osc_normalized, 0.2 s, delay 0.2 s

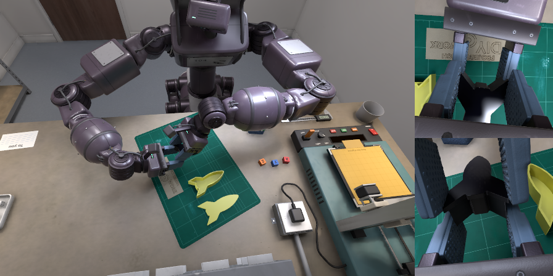R 706 -161 79, -24 93 -29, 97 25 0, 45. L 704 -152 121, 17 -59 -79, -97 -26 -1, 49. Camera 1021 -121 682, -53 10 -84, 11 99 4

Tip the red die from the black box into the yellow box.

[0.000, 0.000, 0.000, 0.000, 0.000, 0.000, 0.26, -0.003, 0.009, 0.051, 0.000, 0.000, 0.000, 0.18]
